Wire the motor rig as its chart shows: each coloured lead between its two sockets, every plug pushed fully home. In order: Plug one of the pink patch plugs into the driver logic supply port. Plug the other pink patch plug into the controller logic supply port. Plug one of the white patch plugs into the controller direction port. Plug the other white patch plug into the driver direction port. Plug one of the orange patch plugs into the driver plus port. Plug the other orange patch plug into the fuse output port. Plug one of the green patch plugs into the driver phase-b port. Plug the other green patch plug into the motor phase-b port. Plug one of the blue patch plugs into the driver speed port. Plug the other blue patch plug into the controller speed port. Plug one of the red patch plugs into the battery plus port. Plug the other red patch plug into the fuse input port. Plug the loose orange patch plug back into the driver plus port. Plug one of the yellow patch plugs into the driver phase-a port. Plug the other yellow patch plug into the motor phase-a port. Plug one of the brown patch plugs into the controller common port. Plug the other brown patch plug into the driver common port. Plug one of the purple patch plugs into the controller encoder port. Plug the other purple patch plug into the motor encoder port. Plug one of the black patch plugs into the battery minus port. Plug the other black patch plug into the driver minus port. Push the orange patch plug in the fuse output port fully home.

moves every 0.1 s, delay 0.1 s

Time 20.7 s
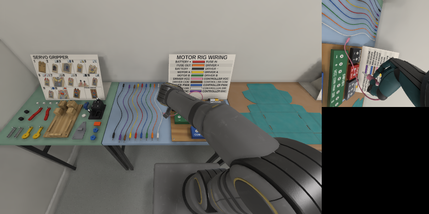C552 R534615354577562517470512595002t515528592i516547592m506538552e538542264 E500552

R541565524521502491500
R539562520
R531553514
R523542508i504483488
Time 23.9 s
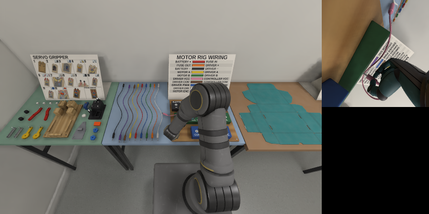C552 R550654361593526527472498596002t515528591i515547593m506538553e535565311 E500552

hold
R501502500498500506500t502511495
R501504500496500513500t502513493i502488492
R501506500494500518500t503515492i503487491
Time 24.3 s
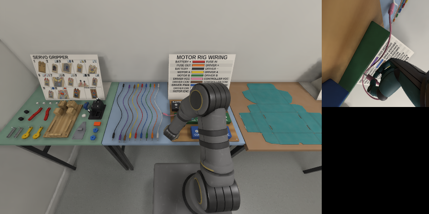C552 R550654361592527527472498596002t515528591i515547593m506538553e536564311 E500552

R501507500493499521500t503517491i503485489
R502508500493499522500t502512494i501488492
R502510500493499521500t502513494
R502512500495500516500t503515492i503486491
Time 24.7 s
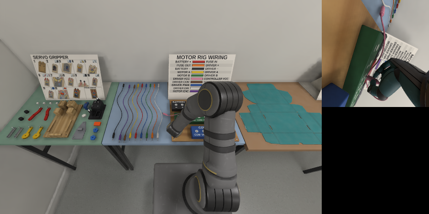C552 R550656361585546526472499596002t514528591i516547593m506538553e540559306 E500552

R502512501t504516491i502485489
R501510500t505518489i503483488
R501508500t505520488i504482487
hold
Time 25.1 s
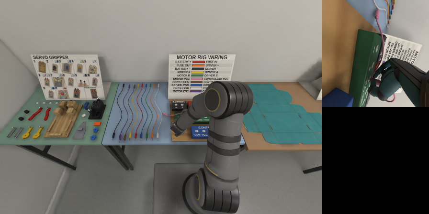C552 R550660361578558523472499596002t513527591i515547592m506538553e543557304 E500552

hold
hold
R501503500499498500500t503511494i502490494
R501502500499496500500t501500500i500499500
R501501500499494500500t500499500i500501500
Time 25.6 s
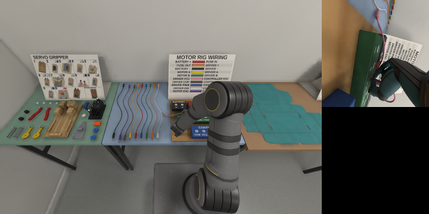C552 R550660361577559524471499596002t513527591i516547592m506538553e543557304 E500552

R501500500500494500500t500498500i499502500
R502499501500497500500t500497500i500503500
R501498501500501500500t500496500i499506500m500500501
R501499501500504500500t500494500i499509499m500499505
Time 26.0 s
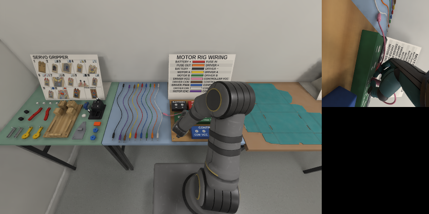C552 R550660361576559527467499594006t513525591i515550592m506538553e544557303 E500552

R499498500500506500500t501497499i499507499m500498506
R496494499m500499506
R491487497t501500500m500500505
R485472496
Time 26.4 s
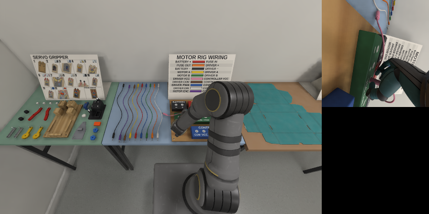C552 R549658361577559523472499596012t514522590i514557591m506536560e542556303 E500552

R481458495501502503500m500500503
R479445498502508512500
R476441502504514523500
R470447508506519532500
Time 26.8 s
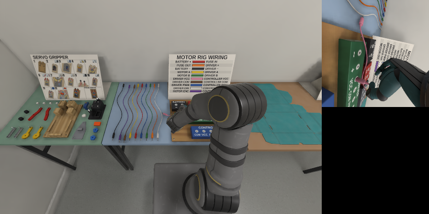C552 R543644359573565520478495597012t514522591i514557591m506536562e540547288 E500552

R464458513507521537500
R460473516507522539500
R458486518507522539500
R459501517507522539500
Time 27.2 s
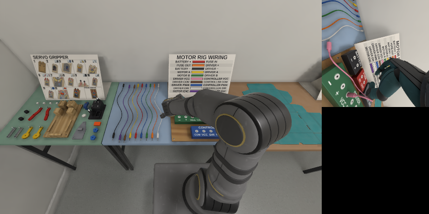C552 R530634363545588512505484599012t514522591i514557591m506536562e539544280 E500552

R461513516507522538500
R465526514507523538500
R469535513507523538500
R475545511507523539500
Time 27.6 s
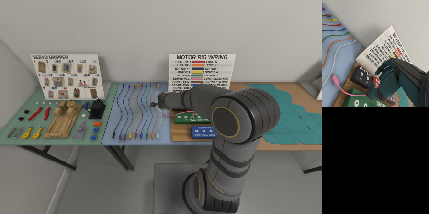C552 R517641368509599512535485592012t514522591i514557591m506536562e539547287 E500552

R480553509507521538500
R485559507506518532500
R489560505504514525500
R493551504
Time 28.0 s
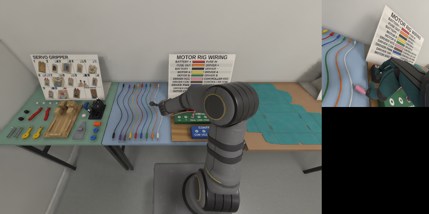C552 R510658371477595520557496582012t514522591i514557591m506536562e539554300 E500552

R495538503501504509500
R497522501
R499511501
hold
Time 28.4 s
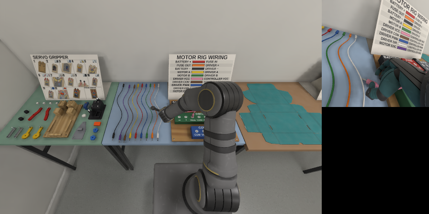C552 R509667372471593521560500580012t514522591i514557591m506536562e539560307 E500552

hold
hold
hold
R501504499498502496500
R502508498495504493500
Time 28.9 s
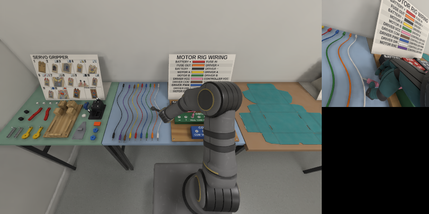C552 R509668372471593522560500580012t514522591i514557591m506536562e539560307 E500552

R501510498
R501509499
R501506499
hold
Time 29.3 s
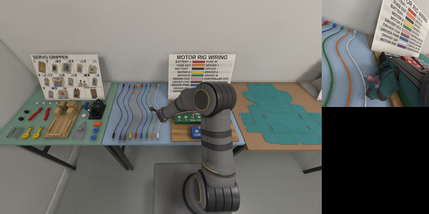C552 R509671371477596518563500578012t514522591i514557591m506536562e537562309 E500552

R501501500
hold
hold
hold
